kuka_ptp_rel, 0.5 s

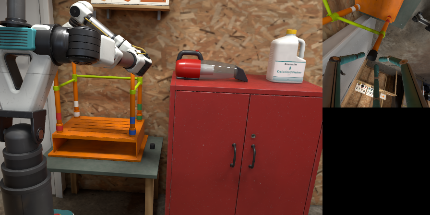R joints 83 24 -48 122 85 -91 -77, 545 119 998, 11 61 -78, -98 20 2, 39, tips 0 -47 200, 13 8 200, -13 8 199. Torso joints 206. Base. Camera -821 -520 1154, 96 6 -28, 7 -100 3

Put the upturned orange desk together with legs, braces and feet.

PTP_REL {A1 -9.54, A2 8.78, A3 0.29, A4 6.32, A5 -0.73, A6 1.94, A7 4.57}
GRIP(39.2)
